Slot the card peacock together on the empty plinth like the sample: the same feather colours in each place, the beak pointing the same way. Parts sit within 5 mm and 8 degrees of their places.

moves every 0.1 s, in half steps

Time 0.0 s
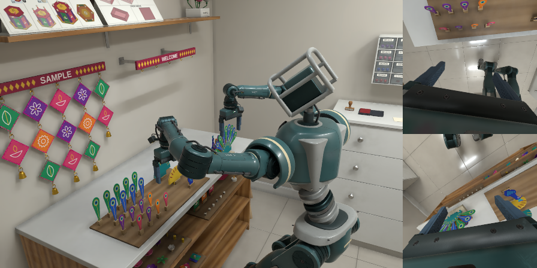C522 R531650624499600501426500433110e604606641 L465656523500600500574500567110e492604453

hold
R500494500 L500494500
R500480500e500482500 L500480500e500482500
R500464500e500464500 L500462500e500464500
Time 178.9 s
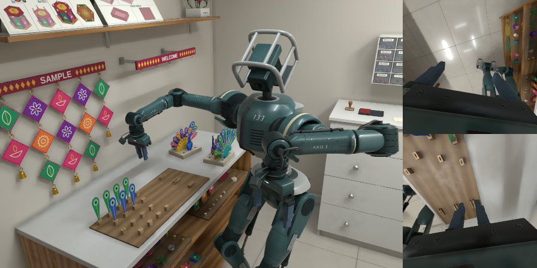C522 R420673601508599513416499555024e463611652 L546642438500600500449500586110e620590450

R448500403503494497500
R449500405505492496500
R450502409505492496500
R455504418506492498500
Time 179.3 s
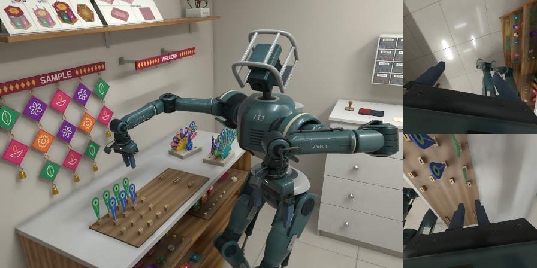C522 R410673581510598517414500551024e454611627 L546642438500600500449500586110e620589450

R469514445
R482522471503498500500
R491520492
hold
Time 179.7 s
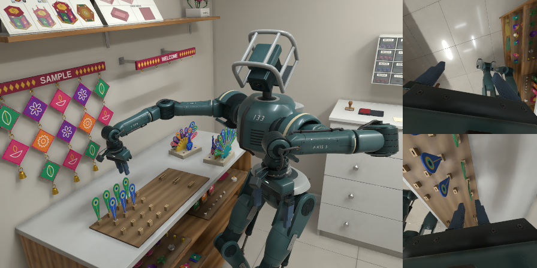C522 R405676573510598520413499549024e453614614 L546642438500600500449500586110e620589450

hold
hold
hold
R500524503
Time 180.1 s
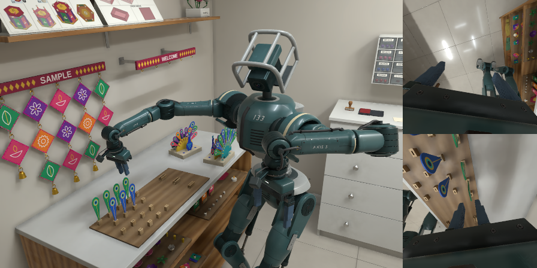C522 R405676573510598520413499549024e453614614 L546642438500600500449500586110e620589450

R501548504
R501560504
R501552502
R500538500
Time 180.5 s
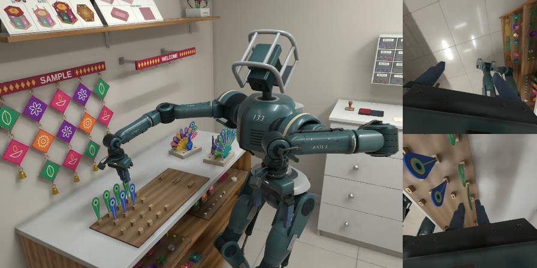C522 R405686573510598520413499549024e453619614 L546642438500600500449500586110e620589450

R500524500
R500510500
R500506500
hold
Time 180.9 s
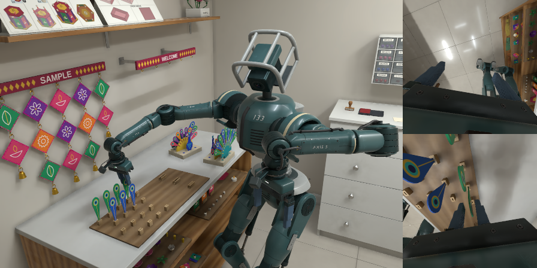C522 R405690573510598520413499549024e454620613 L546642438499600500449500586110e620589450

hold
hold
R500498500500500500476
hold
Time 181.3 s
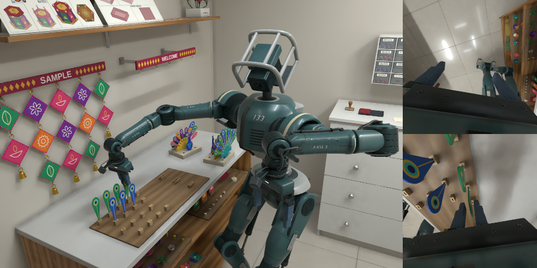C522 R405690573510598520413499549015e454620613 L546642438499600500449500586110e620589450

R500500500
hold
hold
hold
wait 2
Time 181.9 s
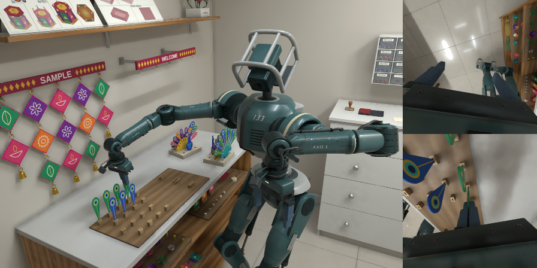C522 R405690573510598520413499549001e454620613 L546642438499600500449500586110e620589450

R500478500
R501454502
R503438510498500501500
R508444527497500503500
